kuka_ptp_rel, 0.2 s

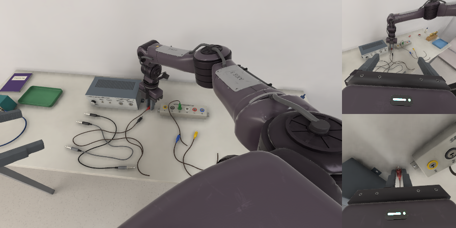R joints 73 31 -92 39 -72 8 -1, 597 -308 813, -2 16 -99, -99 -16 0, 18. L joints 41 56 -26 116 -63 22 -117, 468 75 1145, 14 -90 -41, -99 -15 1, 110. Torso joints 760. Camera 114 -47 1463, 47 -38 -80, -63 -78 0

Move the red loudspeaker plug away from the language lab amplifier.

R: PTP_REL {A1 -0.02, A2 0.10, A3 0.05, A4 0.19, A5 0.01, A6 -0.07, A7 0.07}
R: GRIP(0.0)
